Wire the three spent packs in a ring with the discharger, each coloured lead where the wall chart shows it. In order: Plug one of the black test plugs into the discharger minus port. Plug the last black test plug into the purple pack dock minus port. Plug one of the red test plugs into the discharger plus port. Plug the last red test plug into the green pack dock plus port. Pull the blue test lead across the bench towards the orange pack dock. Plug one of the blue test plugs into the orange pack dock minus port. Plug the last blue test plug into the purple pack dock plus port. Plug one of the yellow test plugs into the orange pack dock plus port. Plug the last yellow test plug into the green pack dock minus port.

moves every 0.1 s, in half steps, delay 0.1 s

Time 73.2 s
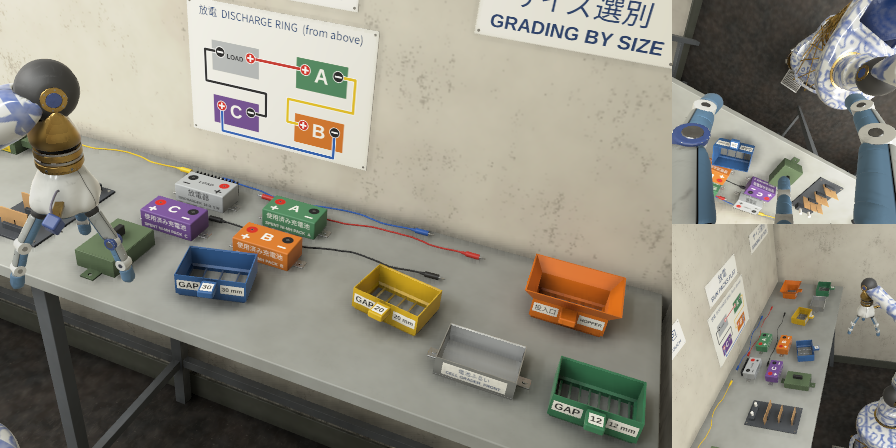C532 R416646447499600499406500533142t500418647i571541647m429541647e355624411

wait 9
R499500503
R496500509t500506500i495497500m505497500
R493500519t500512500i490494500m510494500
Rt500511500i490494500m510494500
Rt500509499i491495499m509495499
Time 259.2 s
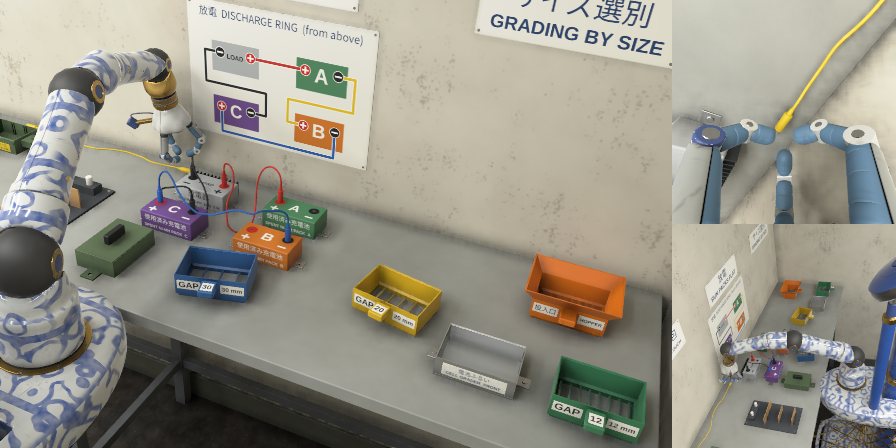C532 R414701629516598511538484591023t500481632i517510633m483510633e388625543

hold
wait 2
R500498497
R501496494
hold
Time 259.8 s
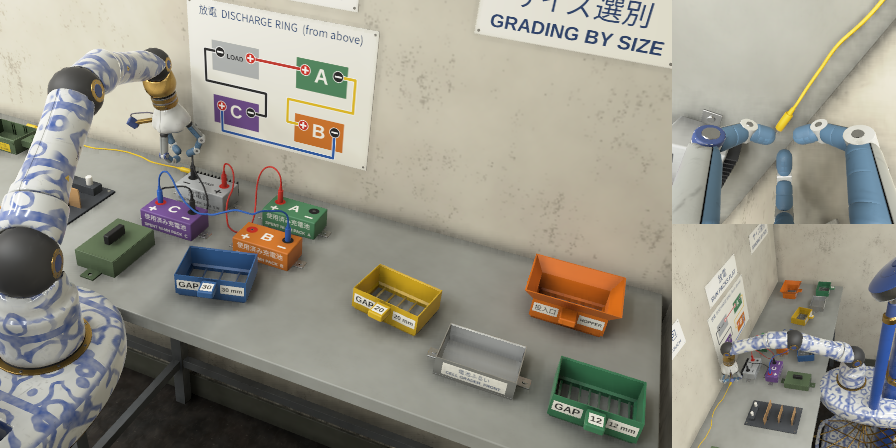C532 R414700628516598511538483591023t500481632i517510633m483510633e388624543

hold
hold
R503510500
R505522504
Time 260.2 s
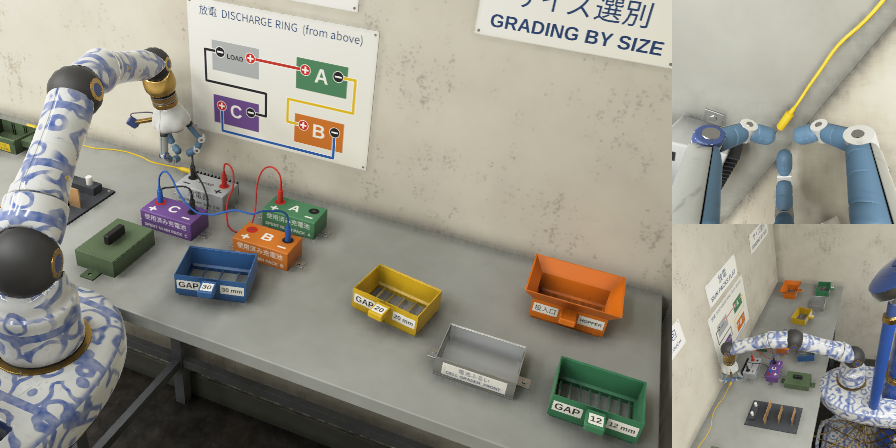C532 R414700628516598511538483591023t500481632i517510633m483510633e388624542

R506532508
R507536510500502500500
R507532510
R505522511500500500500
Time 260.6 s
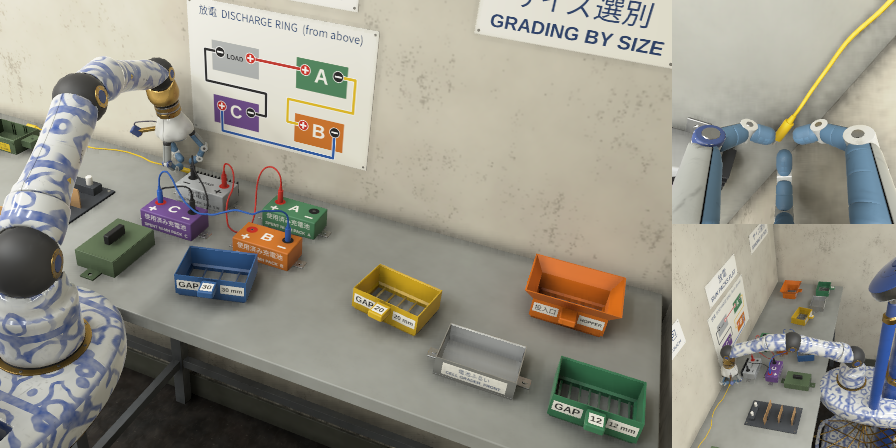C532 R416707630516598511539484591023t500481632i517510633m483510633e389628544

R503512505
R501504502
hold
hold
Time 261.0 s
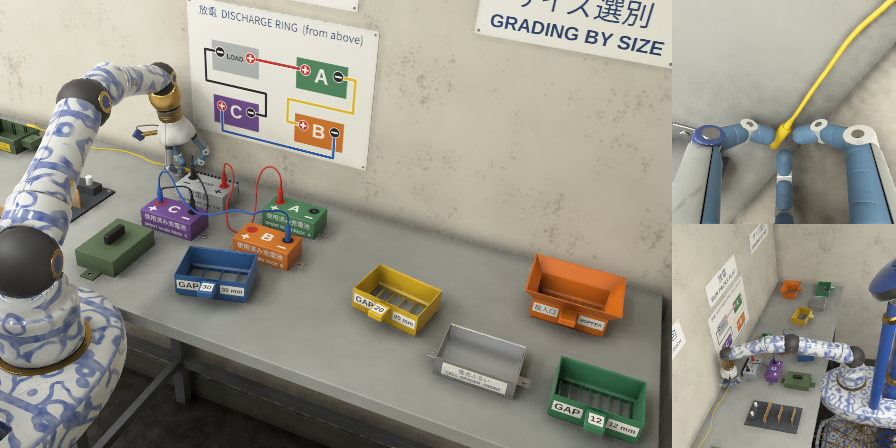C532 R416710631516598511539484591023t500481632i517510633m483510633e390631546

hold
R500500500
R497502502
R498504504
R500506503
R500504500
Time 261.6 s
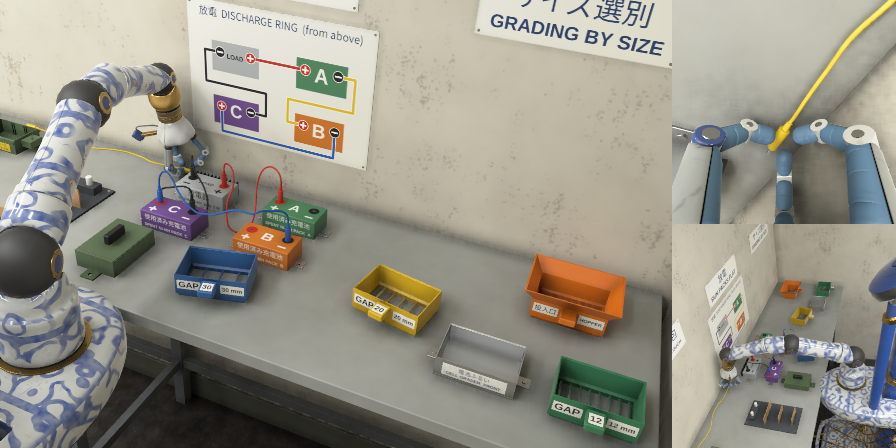C532 R416710631516598511539484591023t500481632i517510633m483510633e390632546

R499504498
R500504500
R500504500
R500500500
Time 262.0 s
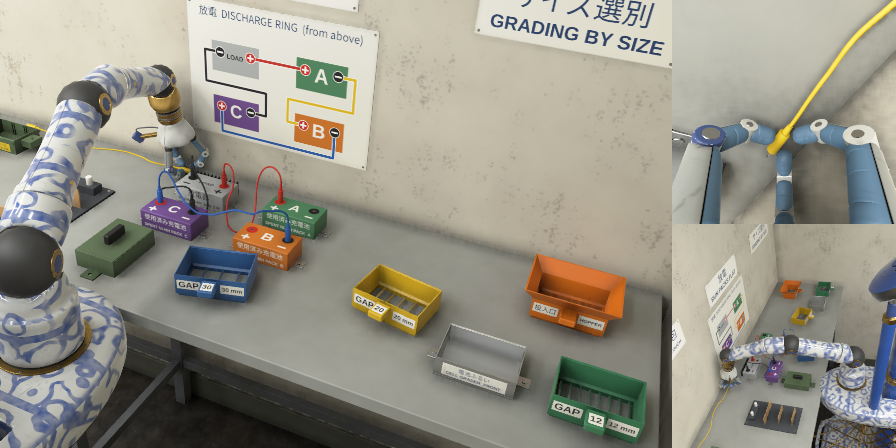C532 R416711631516598511539484591023t500481632i517510633m483510633e390632546

hold
Rt500499501
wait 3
Rm500499500
Rt500504501i496497500m504497500
R502502499t500504500
Rt500504500i496497500m504498500
